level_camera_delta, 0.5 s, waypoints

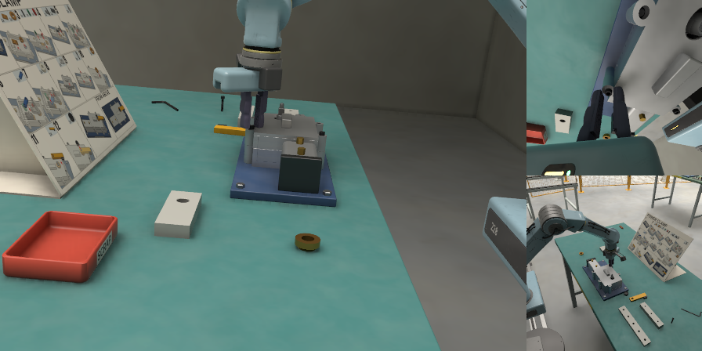R 6 229 990, 0 100 1, 85 0 53, 16. Base. Camera 317, 3 31 95, 100 -8 0

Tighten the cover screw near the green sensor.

R497500498500484500484 B500500500
